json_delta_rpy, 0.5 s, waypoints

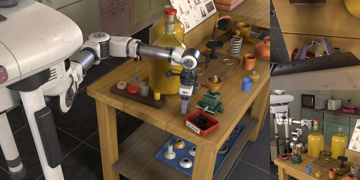R 739 -152 23, -1 0 -100, 90 43 0, 56. Base. Camera -134 -722 802, 59 58 -56, 70 -72 -1

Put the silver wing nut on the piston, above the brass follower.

{"arm": {"position": {"x": 0.1, "y": 0.0, "z": -0.1}, "grip": 0.37}, "base": {"forward": -0.1, "left": 0.0, "turn_left": 0.0}}
